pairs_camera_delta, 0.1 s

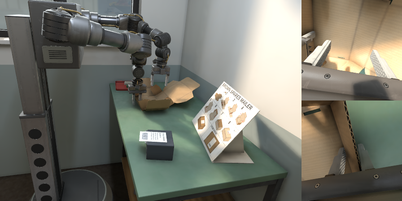R -91 14 1350, -6 92 39, -96 6 -28, 28. L 55 -108 1376, -9 92 38, 96 -1 27, 86. Base. Camera 1407, 6 -92 -38

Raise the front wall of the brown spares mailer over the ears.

R: position x=+4 y=+1 z=+2 rotation rx=+0.0 ry=-0.1 rz=+0.1 grip=-7 | L: position x=+0 y=+0 z=+0
